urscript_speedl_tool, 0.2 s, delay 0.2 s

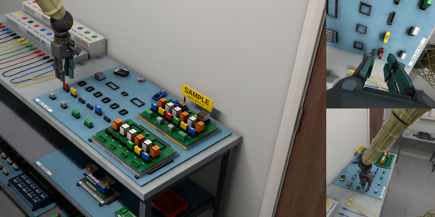R -335 1061 1787, 0 100 -1, -72 -1 -69, 29. Base. Camera 1147, 3 56 83, 100 -6 0

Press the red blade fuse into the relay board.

speedl(in_tool([-0.001, 0.001, 0.003, 0.00, 0.00, 0.00]), a=5)
rq_move(189)
set_base([0.000, 0.000, 0.00])
